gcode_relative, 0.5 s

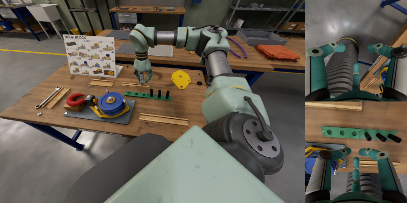R 507 -295 967, 0 1 -100, -95 -31 0, 20, tips 0 -22 144, 14 8 143, -14 8 143. L 414 409 1055, 0 -1 -100, 100 9 0, 57, tips 0 36 138, 32 -18 138, -32 -18 138. Base. Head -37 50. Camera 87 -46 1361, 51 -39 -77, -60 -80 0

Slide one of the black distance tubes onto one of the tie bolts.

T1 G91 G1 X-14.2 Y-32.5 Z-26.6 A0.1 B-0.1 C-2.2 S36.1
T1 M100 (thumb) 0.0 -12.5 5.1
T1 M100 (index) 19.7 11.5 9.0
T1 M100 (middle) -19.3 11.4 9.0
T2 G91 G1 X0.0 Y-0.3 Z0.1 A0.0 B0.0 C0.0 S56.6
